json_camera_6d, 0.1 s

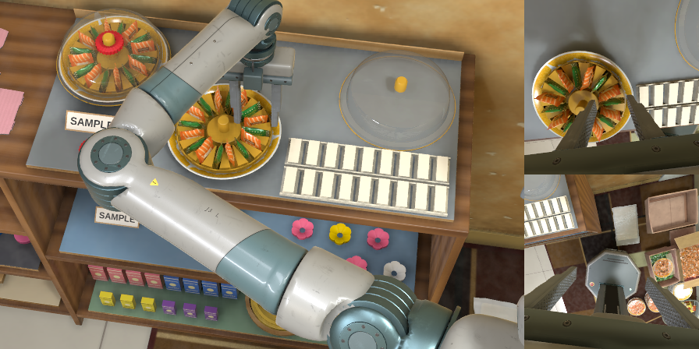R 439 48 1208, 1 51 86, 88 40 -25, 128. L -11 -107 1579, 0 58 81, 99 9 -7, 57. Base. Camera 2213, -1 -51 -86
{"right": {"position": [0.439, 0.048, 1.208], "rotation": [0.474, -0.759, 0.447, 0.880, 0.401, -0.252], "gripper": 0.128}, "left": {"position": [-0.011, -0.107, 1.579], "rotation": [0.119, -0.809, 0.576, 0.993, 0.095, -0.072], "gripper": 0.057}, "base": [0.000, 0.000, 0.000]}

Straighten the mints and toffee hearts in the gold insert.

{"right": {"position": [0.439, 0.048, 1.208], "rotation": [0.474, -0.758, 0.447, 0.880, 0.402, -0.252], "gripper": 0.128}, "left": {"position": [-0.012, -0.121, 1.574], "rotation": [-0.134, -0.840, 0.526, 0.991, -0.122, 0.057], "gripper": 0.054}, "base": [0.000, 0.000, 0.000]}
